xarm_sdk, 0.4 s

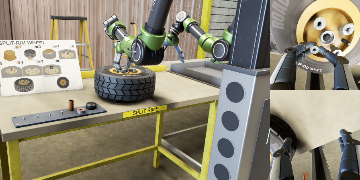R 555 -198 187, 1 -8 -100, -34 -94 7, 126, tips 0 -75 146, 12 74 147, -12 74 147. L 562 109 155, 0 0 -100, 8 -100 0, 13, tips 0 16 144, 12 -12 146, -12 -15 146. Base. Camera -568 777 436, 80 -53 -29, -54 -84 5
right.set_servo_cartesian([554.9, -198.1, 186.7, 175.9, -2.2, -19.8])
right.set_gripper_position(850)
right.move_thumb(0.0, -75.4, 145.6)
right.move_index(11.5, 74.1, 147.0)
right.move_middle(-11.5, 73.9, 147.0)
left.set_servo_cartesian([562.1, 108.5, 155.4, 179.8, -0.2, 4.5])
left.set_gripper_position(85)
left.move_thumb(0.0, 16.3, 143.9)
left.move_index(11.5, -11.8, 145.6)
left.move_middle(-11.5, -14.9, 145.7)
base.move(0.0, 0.0, 0.0)

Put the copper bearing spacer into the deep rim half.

right.set_servo_cartesian([554.6, -197.7, 186.8, 175.9, -2.3, -19.8])
right.move_thumb(0.0, -74.8, 146.3)
right.move_index(11.5, 74.0, 147.0)
right.move_middle(-11.5, 73.8, 147.1)
left.set_servo_cartesian([561.3, 109.2, 157.2, 179.9, -0.1, 6.1])
left.set_gripper_position(1)
left.move_thumb(0.0, 12.3, 141.9)
left.move_index(11.5, -8.8, 144.1)
left.move_middle(-11.5, -11.5, 144.2)
base.move(0.0, 0.2, 0.0)
